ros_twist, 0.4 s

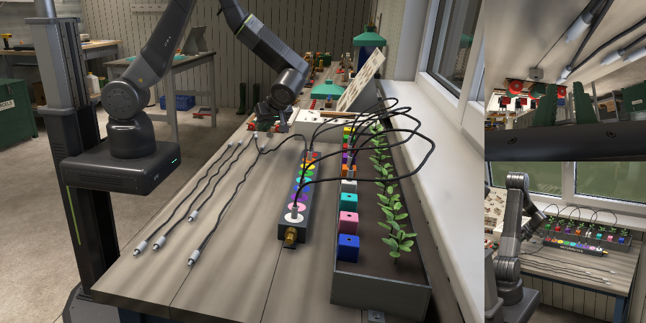R 457 168 917, -40 58 -71, -82 -57 0, 19. Base. Camera 678 -957 1278, -24 89 -39, 97 25 -1

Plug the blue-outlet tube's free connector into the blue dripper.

twist: {linear: {x: -0.035, y: 0.031, z: -0.023}, angular: {x: 0.00, y: 0.00, z: -0.43}}
gripper: {position: 0.016}
cmd_vel: {linear: {x: 0.000, y: 0.000}, angular: {z: 0.000}}
